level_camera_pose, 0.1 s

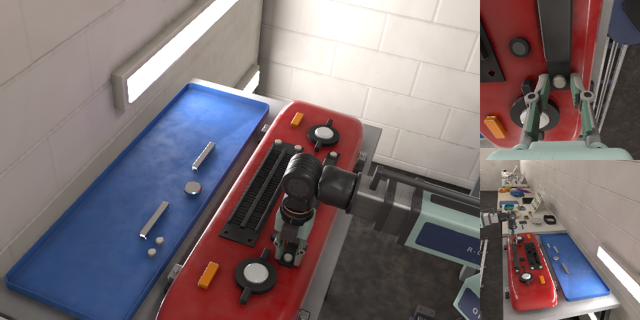R 163 921 792, 0 100 0, 93 0 -38, 31. Base. Camera 1006, 4 64 77, 100 -6 0
R541730448500600500593500462031 B500500500

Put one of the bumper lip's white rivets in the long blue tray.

R541730448500600500593500463000
